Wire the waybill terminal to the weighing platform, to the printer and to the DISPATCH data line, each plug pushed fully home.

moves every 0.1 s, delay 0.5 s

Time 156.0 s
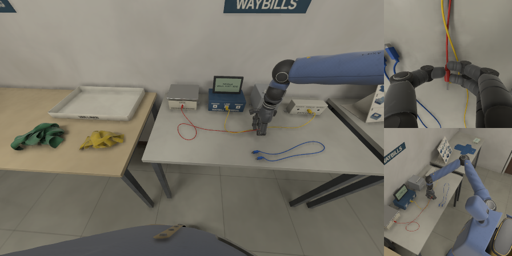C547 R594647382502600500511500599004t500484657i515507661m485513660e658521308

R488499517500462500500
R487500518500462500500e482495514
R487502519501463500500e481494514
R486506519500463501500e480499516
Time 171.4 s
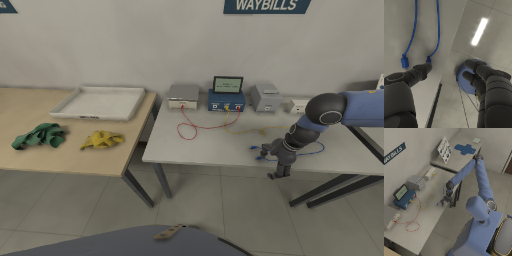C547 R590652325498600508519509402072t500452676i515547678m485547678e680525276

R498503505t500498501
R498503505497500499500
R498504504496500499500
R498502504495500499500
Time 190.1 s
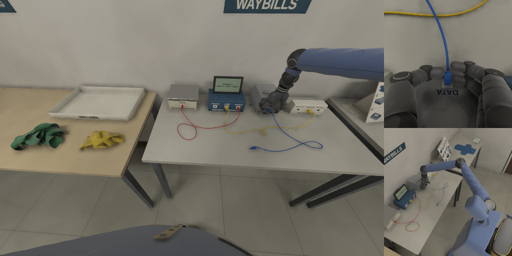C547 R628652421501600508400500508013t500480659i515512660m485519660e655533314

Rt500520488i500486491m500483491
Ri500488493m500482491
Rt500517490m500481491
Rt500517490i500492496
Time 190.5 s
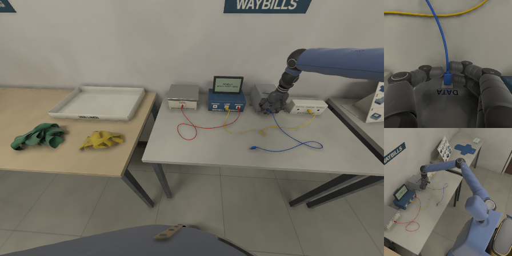C547 R628652421501600508400500508007t500483657i515508658m485518659e655533314

Ri500492496m500480491
R499498502t500517490
R500499505
R500499507
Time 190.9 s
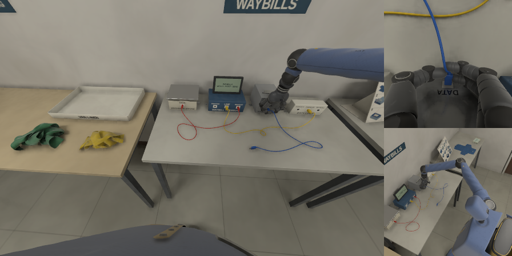C547 R628651421501600508400500508000t500487656i515500655m485518659e655533314

R501499510
R501499513
R501498515
R501498512
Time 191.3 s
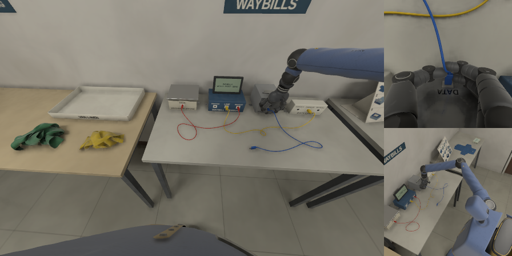C547 R628651422501600508400500508000t500487656i515500655m485519660e655533315

R500498504500501500500
R500498501
hold
hold
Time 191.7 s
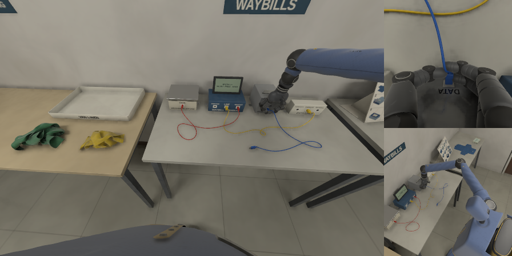C547 R629652424501600509400500507000t500487656i515499655m485519660e654534317

hold
R499498502t500515491i500495496m500480491
R499498500t500504497i500507501m500490495
Rt500492501i500516503m500501499
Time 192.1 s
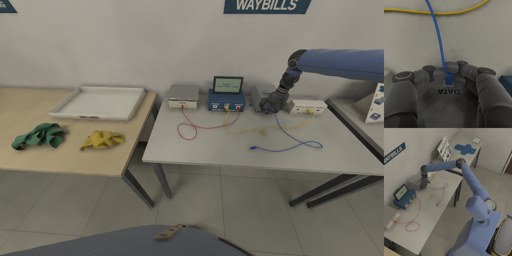C547 R629652422500600510400500507000t500487656i515499655m485519660e655534315

R499497499t500487503i500522504m500505500
R499491498t500486503i500525505m500505500
R499484496t500492501i500521503m500505500
R499481494t500498500i500507501m500502500
R499482494i500499500e499492499
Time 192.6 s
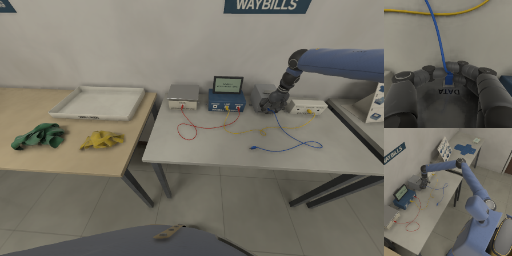C547 R629652422500600509400500507004t500485656i515503656m485520660e656534314

R499488497m500499500
hold
hold
R499499499
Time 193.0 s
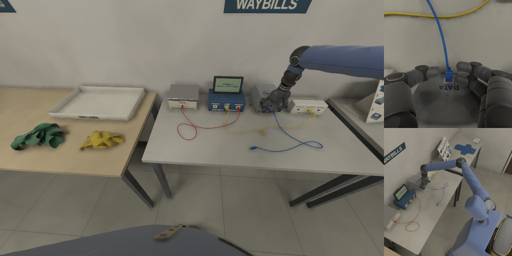C547 R629647420501600509400500508032t500473658i515528660m485526660e656531312

hold
R496495494t500491500i500509500m500509500
R492490485t500488506i500517512m500518512
R485486474500494500500t500483516i500516516m500516516
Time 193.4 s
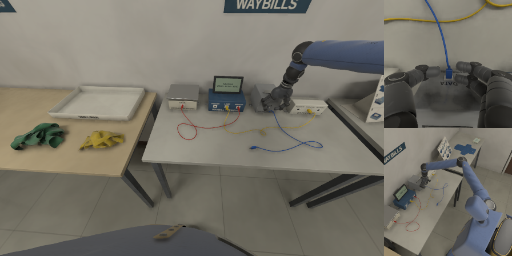C547 R629644420501600509400500508029t500474658i515525660m485525660e656529312

R477486463499482500500t500487516
R472490457498472500500i500506507m500506507e512489482
R470495456498465500500e509487484
R469497457497462500500
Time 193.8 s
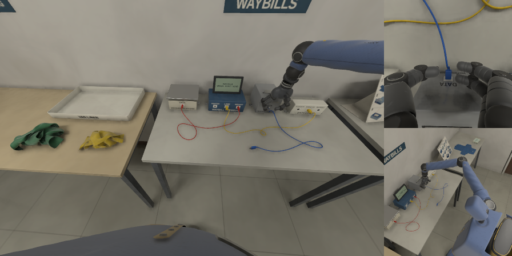C547 R627642417501600509400500508044t500466660i515533664m485533664e658528309

R469498457497461500500t500499500
R470499457497460499500
R470499457498460499500e502491493
R468499457498460499500e500490495
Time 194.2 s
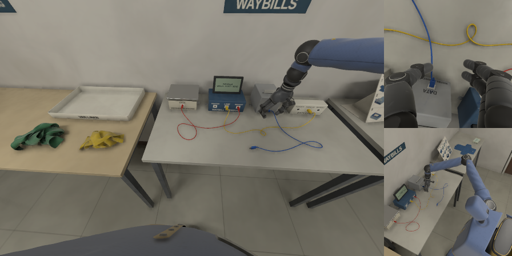C547 R618639402499600508403501477069t500453677i515545677m485545677e663524303

R468499456498460499500e499492497
R470503457498461499500e498496500
R470510457498462498500e498499503
R474514463498468499500e497502505
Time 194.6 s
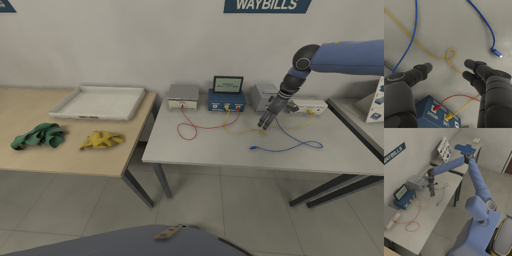C547 R603639380498600504438501421072t500452677i515547678m485547678e666518296

R480515473499478499500
R488511484499487500500
R495505493
hold
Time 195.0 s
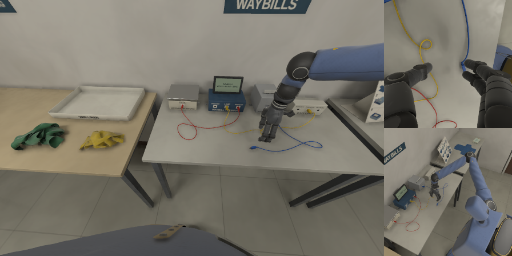C547 R590641361500600501493501400072t500452677i515547678m485547678e665515296

hold
hold
hold
hold
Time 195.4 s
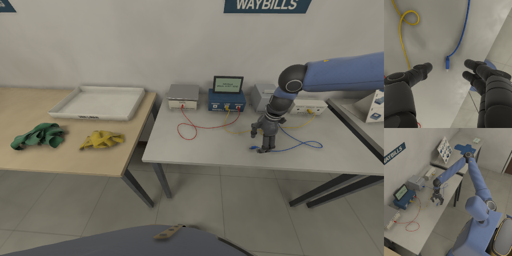C547 R585646353500600500517500401072t500452677i515547678m485547678e664516298

R499499500
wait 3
R501502490502499500500
R504505480504499500500
R507508471506499501500
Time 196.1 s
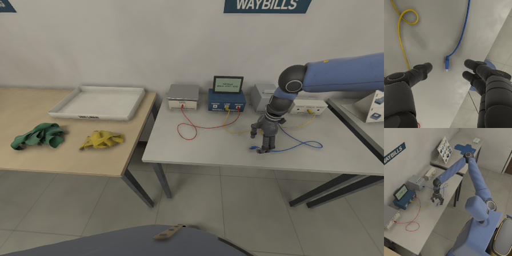C547 R585646354500600500516500401072t500452677i515547678m485547678e664516298

R508510469506499501500e524513469
R505512479e514511483
R501512492
R498507501
R498504503t500499500
